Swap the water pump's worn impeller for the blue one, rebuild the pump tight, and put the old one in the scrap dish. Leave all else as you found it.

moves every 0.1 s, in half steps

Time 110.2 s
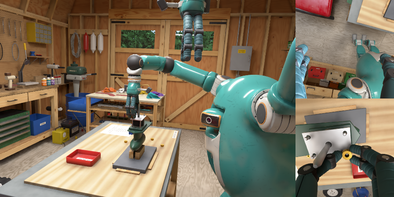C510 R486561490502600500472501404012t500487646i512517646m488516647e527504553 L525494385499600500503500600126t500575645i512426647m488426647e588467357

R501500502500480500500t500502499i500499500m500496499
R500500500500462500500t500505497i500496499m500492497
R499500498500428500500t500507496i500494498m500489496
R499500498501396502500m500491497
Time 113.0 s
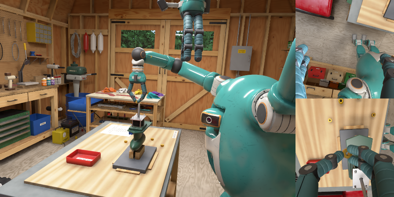C510 R488554532501600500597499478006t500490644i512512645m488514647e544504577 L525494385499600500503500600126t500575645i512426647m488426647e588466357

R506598571
R505604562501500502500
R504610554
R503612548t500505498i500497499m500493498
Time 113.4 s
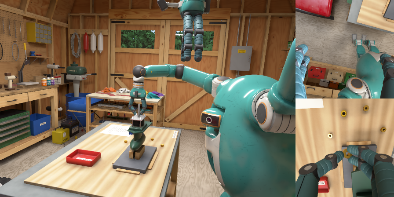C510 R489577545500600500598500478006t500490644i512512645m488514647e550513586 L525494385499600500503500600126t500575645i512426647m488426647e588466357

R502614538
R501616530501502502500
R499614520t500506498i500496499
R501608513t500507497i500495498m500492497
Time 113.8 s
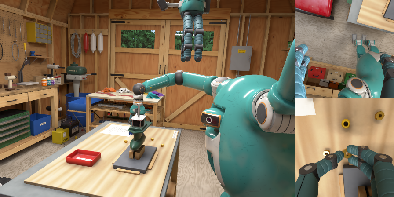C510 R489602551500600500597500477005t500490645i512512645m488513647e551523588 L525494385499600500503500600126t500575645i512426647m488426647e588466357

R500584506m500491497
R500558504t500508497i500494498
R500538500t500506498i500495498m500492497
R500524500t500504499i500496499m500494498
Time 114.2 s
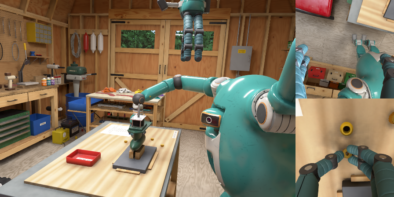C510 R489614551500600500597500477005t500490645i512512645m488513647e550530587 L526494385499600500503500600126t500575645i512426647m488426647e588466357

R500510500
Rt500506498m500493498
Rt500507497i500495498m500492497
Rt500508497m500491497
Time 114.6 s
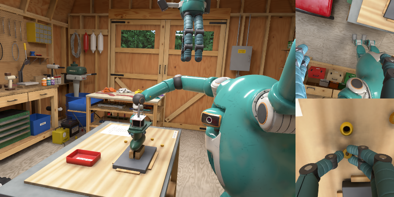C510 R489614551500600500597501477005t500490645i512511645m488513647e550530587 L526494385499600500503500600126t500575645i512426647m488426647e588466357

Ri500494498
R498508501503500497500
R497506499507500491500
R497506497512500487500
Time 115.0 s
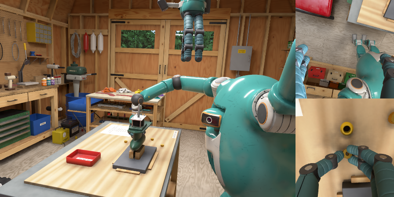C510 R489614551504600504597497477005t500490645i512512645m488513647e548530586 L526494385499600500503501600126t500575645i512426647m488426647e588466357

R497506497515500483500
R499504496517500483500
R499504496517500483500
R499502498514500486500
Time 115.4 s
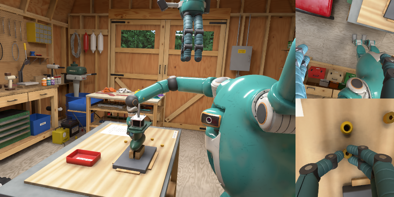C510 R488614550515598516597489477005t500490645i512511645m488513647e540532579 L525494385499600500503501600126t500575645i512426647m488426647e588466357

R500502500509500490500
hold
hold
hold
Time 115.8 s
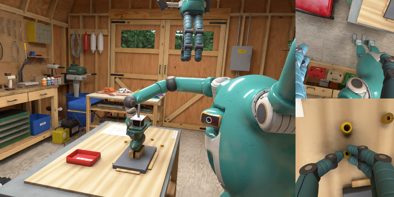C510 R488614550518597519596487476005t500490645i512511645m488513647e538532577 L525494385499600500503500600126t500575645i512426647m488426647e588466357

R503500501t500504499i500497499m500496499
Rt500499500i500500499m500499500
Rt500499500i500502500m500501500
R501496502t500498500i500503500m500503500
